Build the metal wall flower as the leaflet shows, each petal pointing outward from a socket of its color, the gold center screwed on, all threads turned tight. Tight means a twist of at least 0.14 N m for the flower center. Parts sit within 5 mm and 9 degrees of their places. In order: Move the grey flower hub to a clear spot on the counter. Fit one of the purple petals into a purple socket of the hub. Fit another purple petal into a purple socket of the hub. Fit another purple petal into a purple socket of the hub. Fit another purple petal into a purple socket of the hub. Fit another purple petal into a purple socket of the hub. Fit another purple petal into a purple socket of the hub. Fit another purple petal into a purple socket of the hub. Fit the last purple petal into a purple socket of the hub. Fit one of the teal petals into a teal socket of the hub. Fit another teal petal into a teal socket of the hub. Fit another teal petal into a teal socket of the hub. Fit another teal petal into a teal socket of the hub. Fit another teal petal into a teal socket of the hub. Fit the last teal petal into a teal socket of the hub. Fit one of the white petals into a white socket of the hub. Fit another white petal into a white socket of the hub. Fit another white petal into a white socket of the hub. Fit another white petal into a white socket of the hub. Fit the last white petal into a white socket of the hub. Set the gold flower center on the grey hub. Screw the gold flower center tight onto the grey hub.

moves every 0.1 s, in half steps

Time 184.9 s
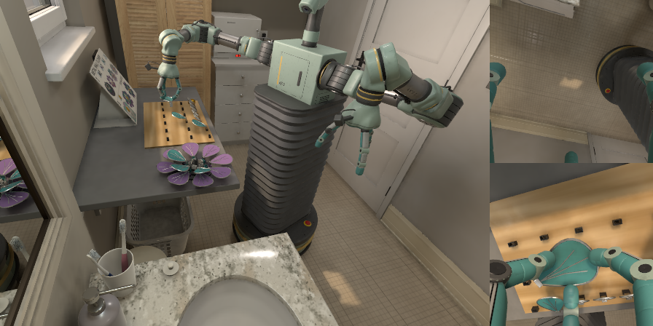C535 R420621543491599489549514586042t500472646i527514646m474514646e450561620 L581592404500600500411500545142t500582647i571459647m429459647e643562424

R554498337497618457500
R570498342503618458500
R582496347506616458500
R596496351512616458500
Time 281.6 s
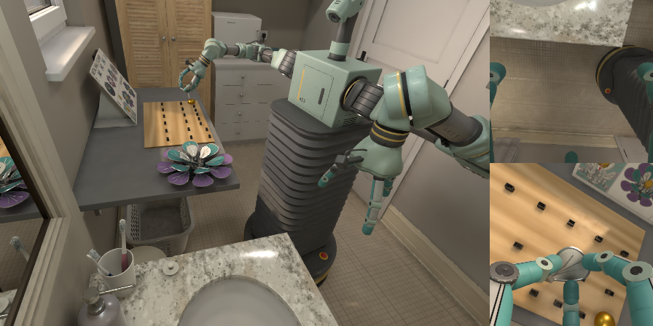C535 R433622577447581474471511595026t500480645i519510645m481511646e526582632 L572592356500600500420500560142t500582647i571459647m429459647e635562365

R467494352448584431500i487493493m514492493
R465494353453588430500
R469494355457590429500e360418391
R474496353463592426500e370426380
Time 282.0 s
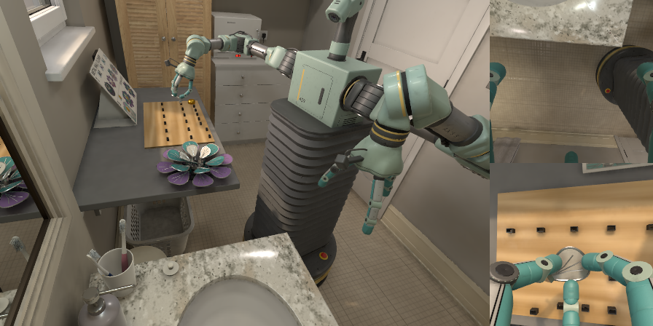C535 R428622554468590471525537589026t500480645i519510645m481510646e503569619 L572592356500600500420500560142t500582647i571459647m429459647e635562365

R482496357468594427500e383436374
R487494360474594427500e396450370
R497496362481596429500
R506496366487596427500
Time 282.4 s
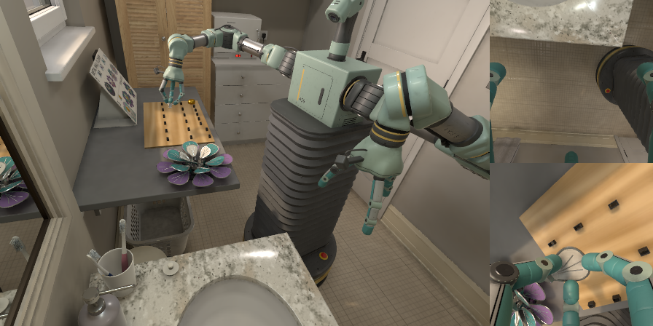C535 R426621532490595469577527558026t500480645i519510645m481510646e486560600 L572592356500600500420500560142t500582647i571459647m429459647e635562365

R517496369493596427500
R528498373497596426500
R540498378503594426500
R551498382510594426500
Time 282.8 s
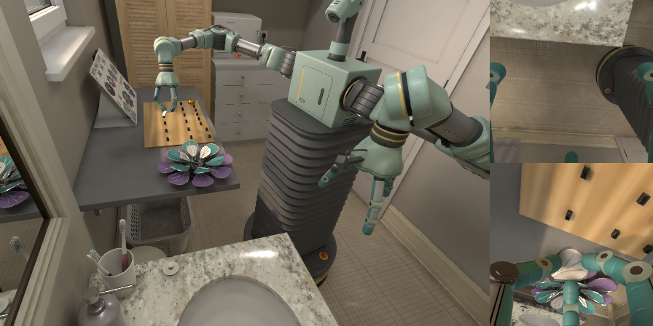C535 R431622512512594467599491511026t500480645i519510645m481510646e476558582 L572592356500600500420500560142t500582647i571459647m429459647e636562365

R561498387517592425500
R569498390521592424500
R577498394527590424500e476508402
R584498396531588423500
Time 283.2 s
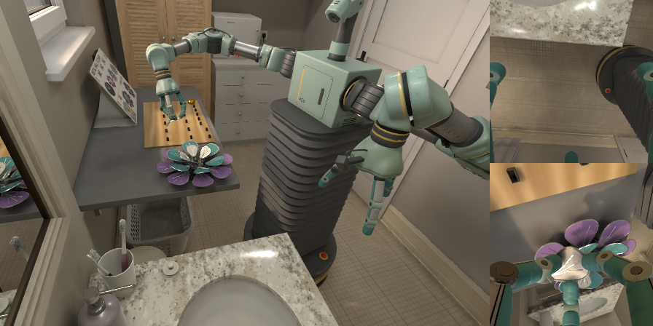C535 R442621494533588467581455462026t500480645i519510645m481510646e471560566 L572592356500600500420500560142t500582647i571459647m429459647e636562365

R590498399537586423500
R592500399544584422500
R597500398550580423500
R600500395552576423500
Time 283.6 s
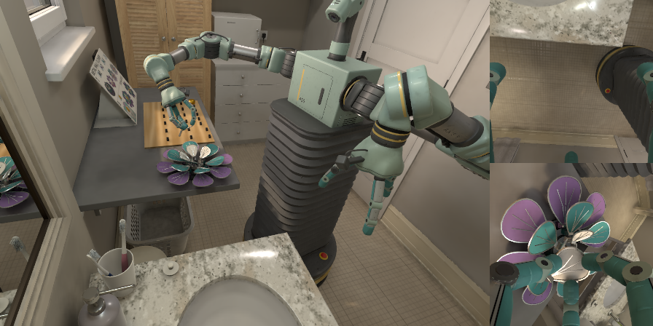C535 R456621478553578466533444424026t500480645i519510645m481510646e469562554 L572592356500600500420500560142t500582647i571459647m429459647e636562365

R602502388550566433500
R598506384545554442500
R581524395531536460500
R560546416519522476500
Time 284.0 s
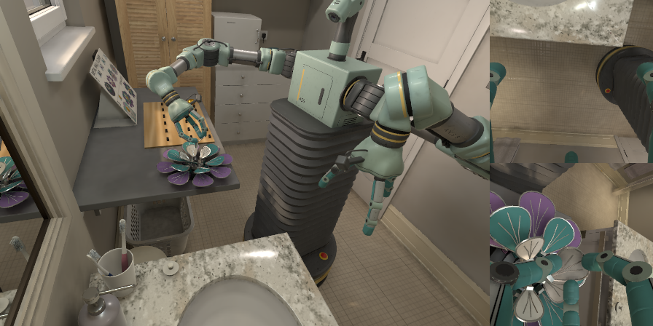C535 R471623460566568466494460409026t500480645i519510645m481510646e469566540 L572592355500600500420500560142t500582647i571459647m429459647e636562365

R535558449
R516560476t500506498i491496496m509495496
R508542493
R503524500
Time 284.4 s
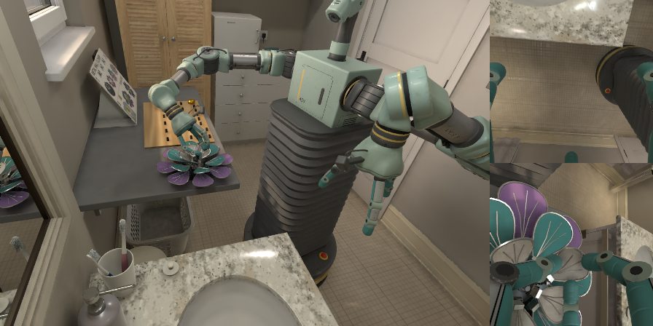C535 R474632455567566466490462408026t500480646i519510645m481510646e469573534 L572592356500600500420500560142t500582647i571459647m429459647e636562365

hold
hold
hold
R501498504500500500500
hold
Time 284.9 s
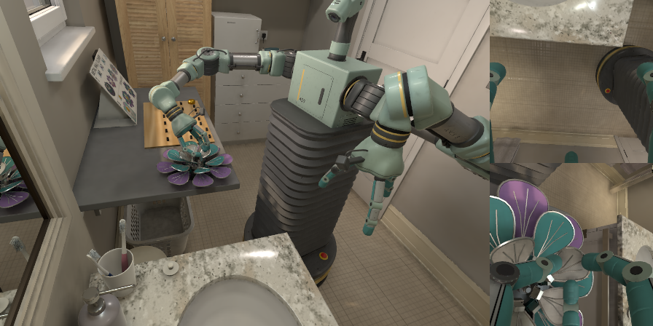C535 R474633455567566466490462408026t500480646i519510645m481510646e469573534 L572592355500600500420500560142t500582647i571459647m429459647e636562365

R501506504
R501514504
R501518504
R501518502
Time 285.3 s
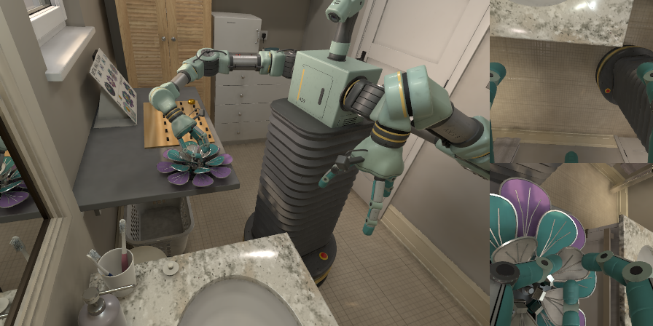C535 R474635455567566466490462408026t500480646i519510645m481510646e469574534 L572592356500600500420500560142t500582647i571459647m429459647e636562365

R501516502
R503514503
R501512504
R501510504500500500500
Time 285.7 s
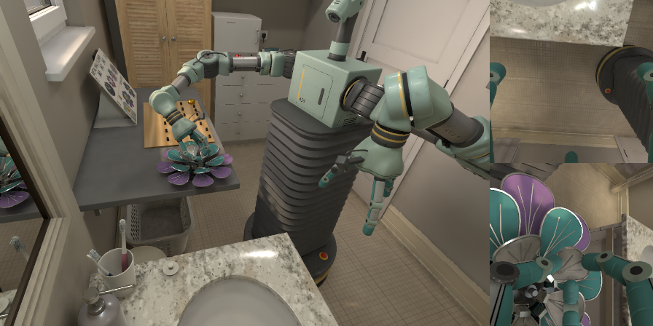C535 R474637455567566466490462408026t500480646i519510645m481510646e469576533 L572592355500600500420500560142t500582647i571459647m429459647e636562365

hold
hold
Rt500506497i491495496m510495495
Ri492496496m509495496
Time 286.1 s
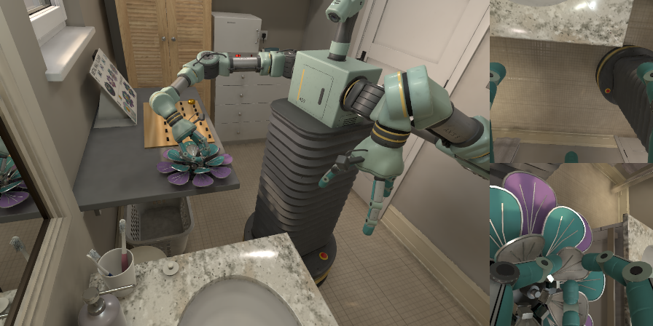C535 R474638455567566466490462408026t500480646i519510645m481510646e469577533 L572592356500600500420500560142t500582647i571459647m429459647e636562365

hold
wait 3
R502498506
hold
hold
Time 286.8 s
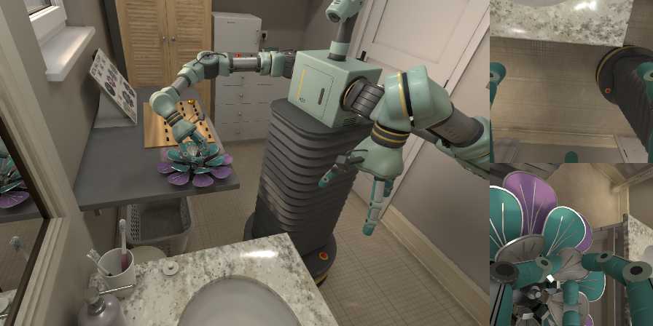C535 R474638455567566466490462408026t500480645i519510645m481510646e469577533 L572592355500600500420500560142t500582647i571459647m429459647e636562365

hold
R501502504
R501506504
R501510504
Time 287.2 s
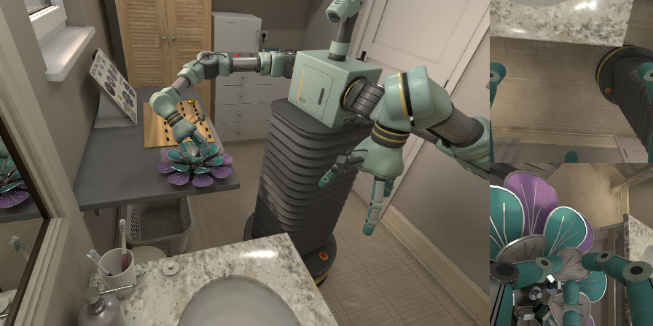C535 R474639455567566466490462408026t500480645i519510645m481511646e469577533 L572592355500600500420500560142t500582647i571459647m429459647e636562365

R501510504m509495496
Rt500503499i494497498m506497498
R498500504t500498501i499500500m501499500
R489488509t500495501i502502501m497501501
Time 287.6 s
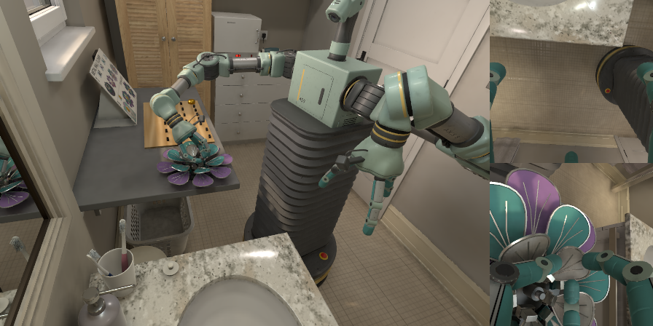C535 R473640456567566466490462408027t500479646i520510646m482511646e469578533 L572592356500600500420500560142t500582647i571459647m429459647e636562365

R479472515t500495501i502503501m496502501
R471450528i502502501
R469434543500498500500
R468430573497494505500
